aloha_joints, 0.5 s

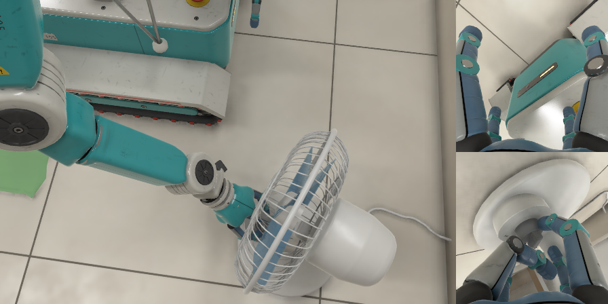R joints 7 22 -15 61 117 13 -78, 349 -422 53, 63 -16 -76, 73 -21 65, 2, tips 0 23 85, 18 0 124, 0 38 123, -21 0 125. L joints 64 9 -82 96 -142 90 10, 287 -37 262, 0 0 -100, 0 -100 0, 126, tips 0 73 123, 73 0 123, 0 -73 123, -73 0 123. Torso joints 34. Camera 305 -555 839, -5 33 -94, 99 14 -1
[1.120, 0.165, -1.430, 1.675, -2.484, 1.575, 0.166, 1.00, 0.000, 0.073, 0.123, 0.073, 0.000, 0.123, 0.000, -0.073, 0.123, -0.073, 0.000, 0.123, 0.130, 0.380, -0.254, 1.061, 2.039, 0.220, -1.358, 0.01, 0.000, 0.023, 0.085, 0.018, 0.000, 0.124, 0.000, 0.038, 0.123, -0.021, 0.000, 0.125, 0.034]

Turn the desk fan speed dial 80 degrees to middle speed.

[1.121, 0.166, -1.430, 1.676, -2.483, 1.576, 0.167, 1.00, 0.000, 0.073, 0.123, 0.073, 0.000, 0.123, 0.000, -0.073, 0.123, -0.073, 0.000, 0.123, 0.168, 0.199, -0.127, 1.033, 1.989, 0.485, -1.234, 0.01, 0.000, 0.023, 0.084, 0.006, 0.000, 0.119, 0.000, 0.038, 0.123, -0.007, 0.000, 0.120, 0.034]
